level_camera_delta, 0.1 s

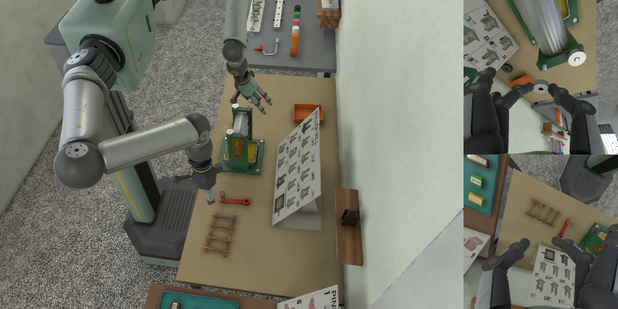R -122 951 596, 0 100 0, -32 0 95, 36, tips 0 -28 145, 23 102 129, 0 26 147, -23 102 129. L 35 992 1073, 22 94 26, -77 0 64, 22, tips 0 21 144, 23 -79 145, 0 -19 146, -23 -78 145. Base. Camera 1277, -4 78 62, 100 5 0

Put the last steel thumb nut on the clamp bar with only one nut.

R500500500t500500499i500500500m500500499r500500500 L500500500500500500485t500488496i500500500m500518493r500500500 B500500500
